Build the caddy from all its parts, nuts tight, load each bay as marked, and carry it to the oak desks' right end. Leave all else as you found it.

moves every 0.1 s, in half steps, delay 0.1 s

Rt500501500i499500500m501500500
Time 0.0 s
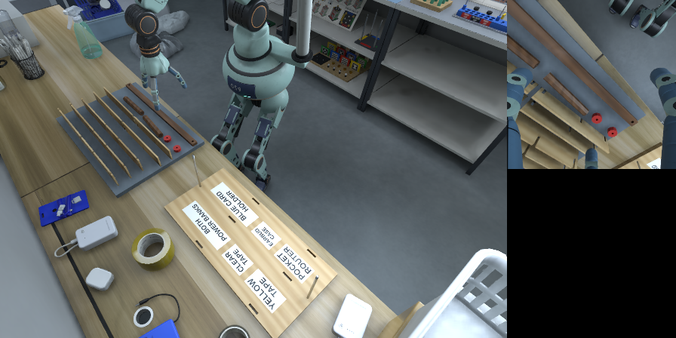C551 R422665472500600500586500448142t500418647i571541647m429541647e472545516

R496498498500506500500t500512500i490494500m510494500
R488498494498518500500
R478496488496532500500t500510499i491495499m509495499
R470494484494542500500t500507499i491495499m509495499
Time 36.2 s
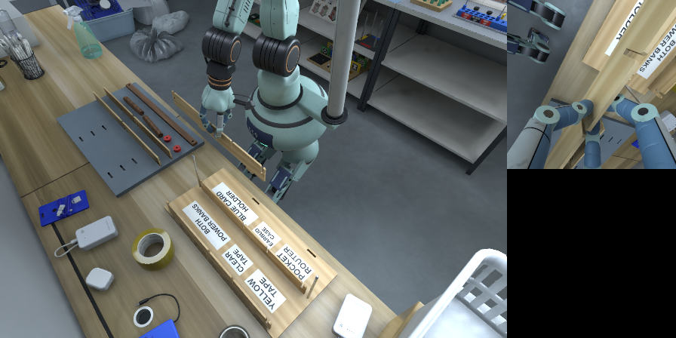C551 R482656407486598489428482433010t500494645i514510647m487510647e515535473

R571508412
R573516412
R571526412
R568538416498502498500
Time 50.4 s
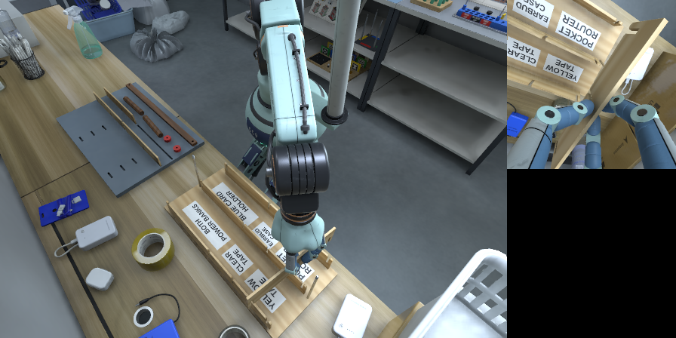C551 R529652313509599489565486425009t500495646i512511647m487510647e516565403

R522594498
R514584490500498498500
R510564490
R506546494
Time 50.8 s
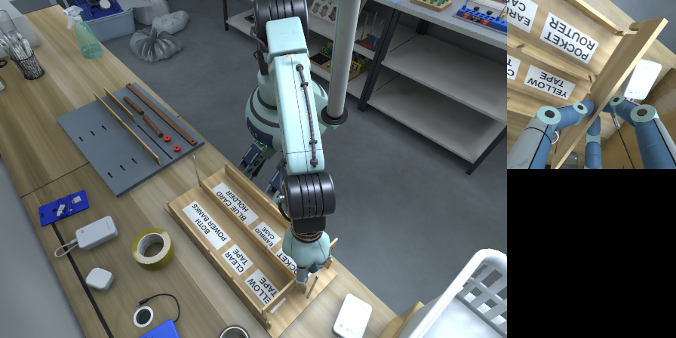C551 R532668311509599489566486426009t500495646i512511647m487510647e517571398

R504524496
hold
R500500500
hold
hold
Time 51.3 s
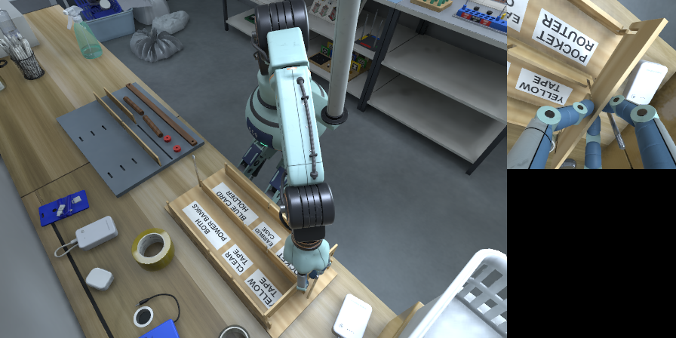C551 R532671311510599489566486426009t500495646i512511647m487510647e518572397

R500506500502500502500
R500512502504498502500
R500516500
R500514500
R500514500
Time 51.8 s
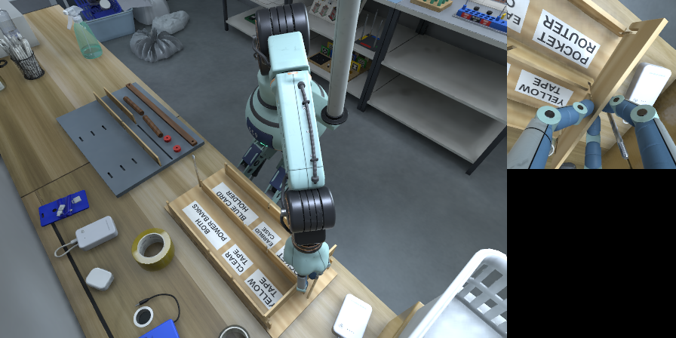C551 R532674311509599491567488427009t500495646i512511647m487510647e518574395

R500514500
R500516500
R500516500
R500516500
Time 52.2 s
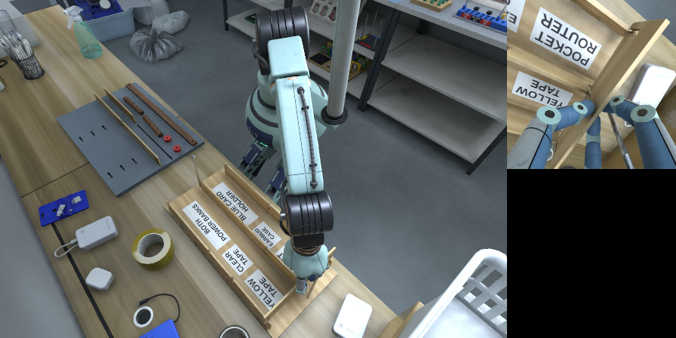C551 R532677311509599491567487427009t500495646i512511647m487511647e518576394

R500514500
R500512500
R500510500
R500508500
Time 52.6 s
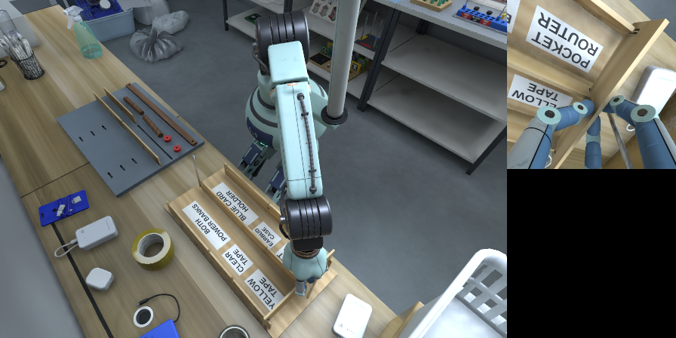C551 R532680311509599491567487427009t500495646i512511647m487511647e518577393

R500508500
R500508502
R500510502
Rt500501498i502495499m500495499
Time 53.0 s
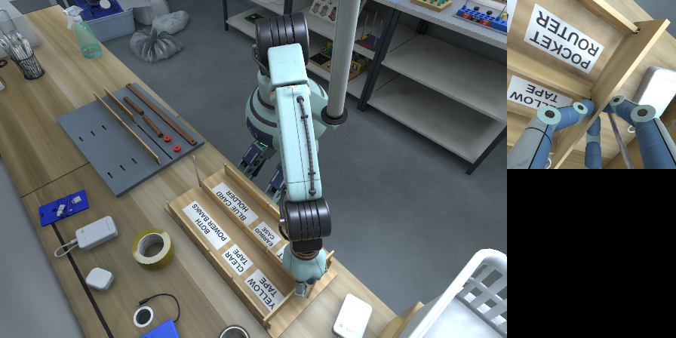C551 R532681311509599491567487427009t500495645i512511647m487511647e518577393

Ri503492499m500492500
Rt500502497i504489498m500490499
R500500500t500505496i504487498m500488499
Rt500508495i504487497m500487497
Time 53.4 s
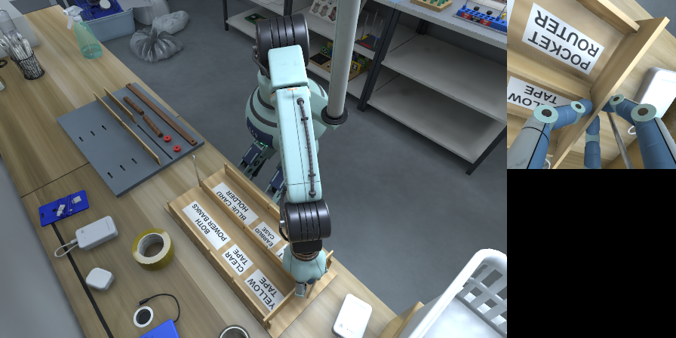C551 R532682311509599491567487427011t500492646i514508647m487508647e518578393

Rt500512495
R498500502502500500500t500508497i501494499m501496498
Rt500501499i500499500m500499500
R500500500t500498499i501501500m498501500
Rt500496500i503501500m496501500
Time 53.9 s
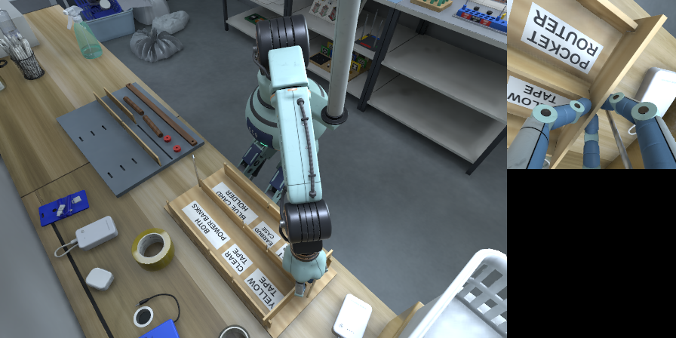C551 R532682311509599492567488427012t500491646i515508647m487508647e518578393

R502498498t500490500i507503500m493503500
Rt500475501i519511500m482510499
R502496498t500468501i524514500m477513499
R500490500t500472500i516510500m482510499
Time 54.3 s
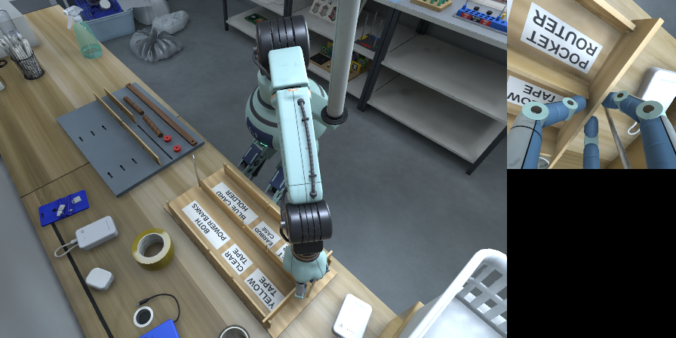C551 R533681311509599492567488427039t500475646i526514647m476514647e518578393

R500482500t500479499m491506499
R500468500t500493500m497502500
R502466502t500502501
R502476508502500502500t500506501
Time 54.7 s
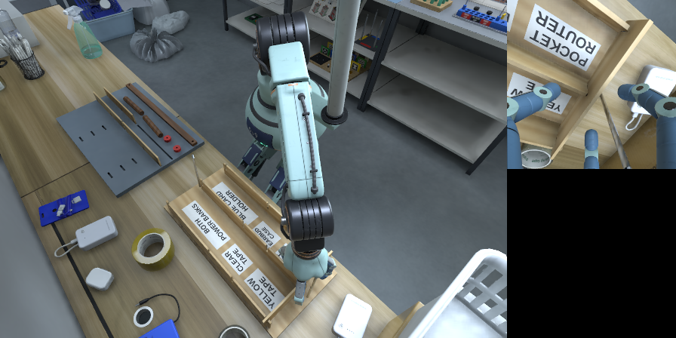C551 R533676311509599492567488427074t500451646i538522647m463522646e518575394

R502486514506500506500
R502494518508500506500
R502498518506500506500
R500500520506500508500
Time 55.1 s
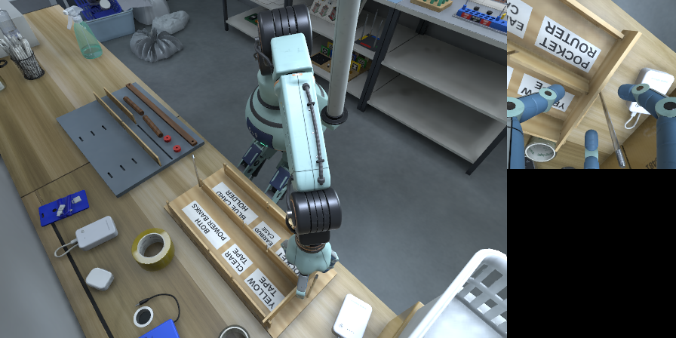C551 R533673314505600496567493426071t500456647i538522647m462522647e519574395

R502502520506502508500
R504506518508502506500
R502508514506500504500
hold
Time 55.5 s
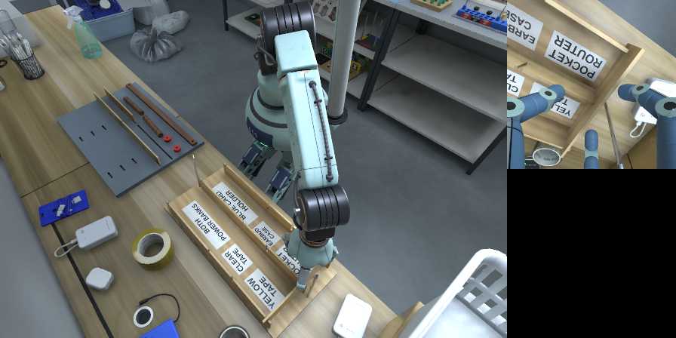C551 R533674318500600500567500426071t500457647i538522647m462522647e521573396

hold
R500500500
hold
R500502500
R500506500
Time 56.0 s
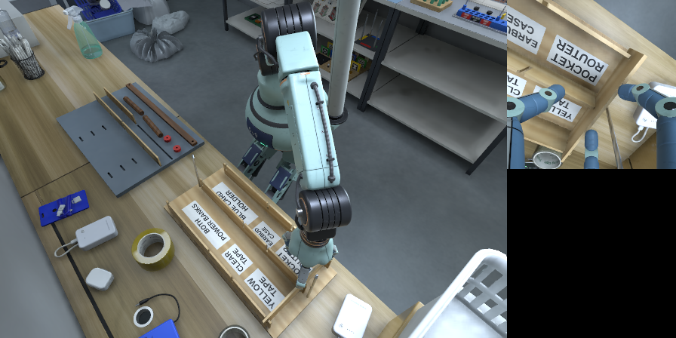C551 R533675318500600501567501426071t500457647i538522647m462522647e521573396

R500510500
R500510500
R500510500
R500512502i499500500
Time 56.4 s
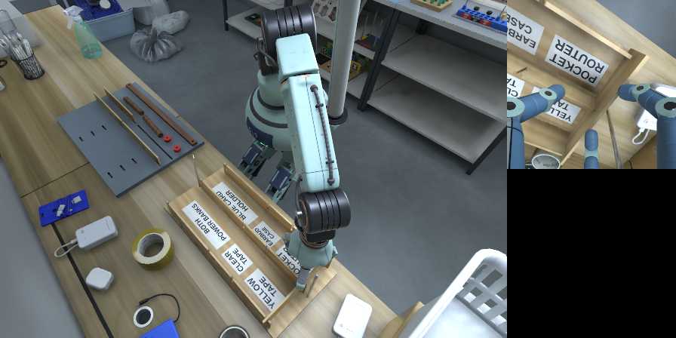C551 R533677318500600501567500426071t500457647i538522647m462522647e521574395

R500514502
R500512500
R500510498
R500510500
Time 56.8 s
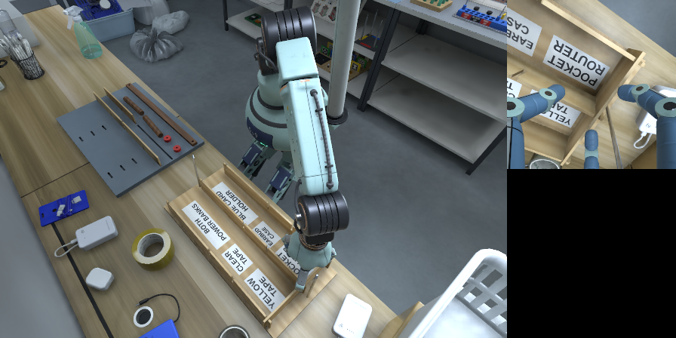C551 R533680318500600501567501426071t500457647i537522647m462522647e521575394

R500510500
R500510500
R500510500
R500510500
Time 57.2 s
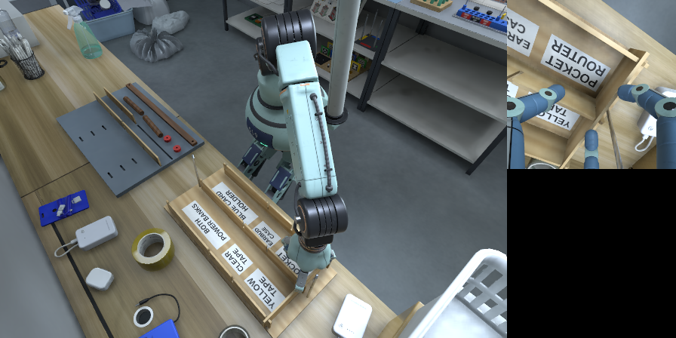C551 R533682318500600501567500426071t500457647i537522647m462522647e521576394

R500508500
R500508500
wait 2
R500490502t500510500i492496500m508496500
R500472504t500512500i490494500m510494500
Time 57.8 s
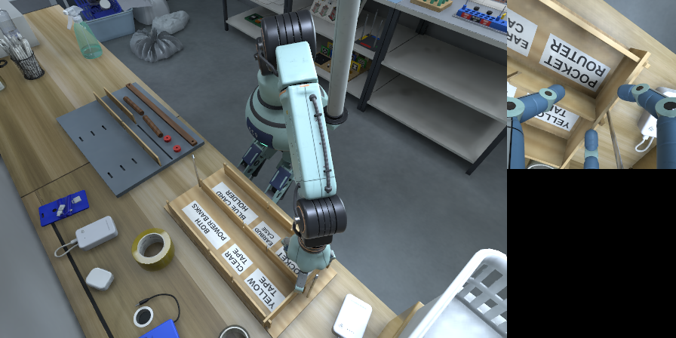C551 R533681319500600500567500426067t500459647i536521647m464521646e521576394

R492458514500502502500t500512500i490494500m510494500
R480458532500506500500t500501500i497498500m504498500
R464472560498514500500t500509497i489494496m511494496
R450490582498518500500t500505500i496498500m504498500
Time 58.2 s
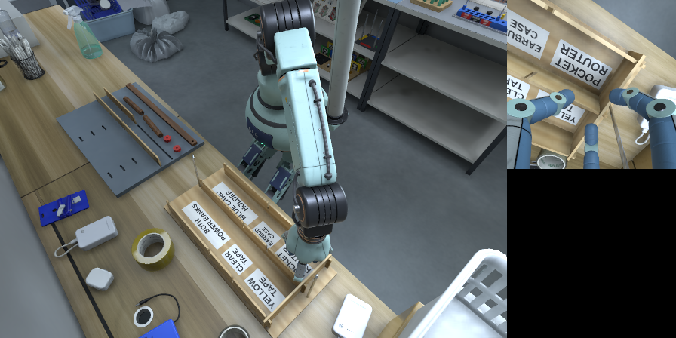C551 R530674323500600500564500423048t500468647i528516647m472516646e518567401

R445498594498520500500m503498501
R445500596498520500500t500508497i489494496m511494496
R445500596500520500500t500501500i499500500m500500501
R445500596500520500500t500498501i502501501
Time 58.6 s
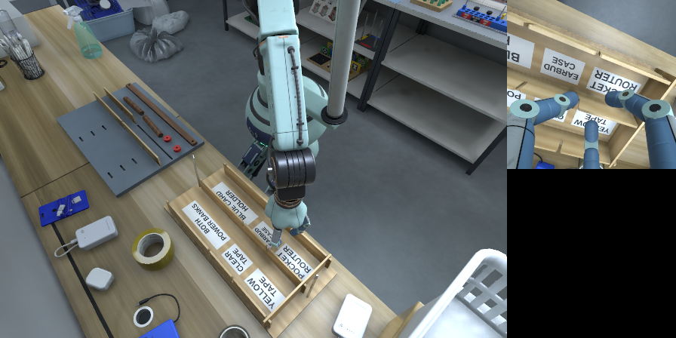C551 R519673343500600497552498415028t500477645i519511644m481511644e511555415

R443500596500520500500
R445498596500520500500
R445498596500520502500
R443500596498520502500
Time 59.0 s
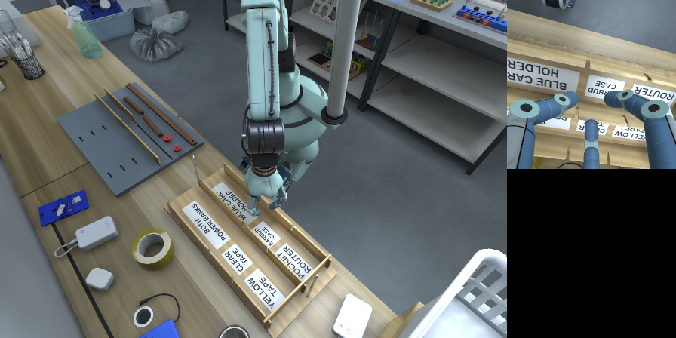C551 R506673364500600496539497408037t500473647i523513646m477513647e506546429

R445500594498520500500
R445500596500522500500
R443500596500522500500
R443500594500520502500
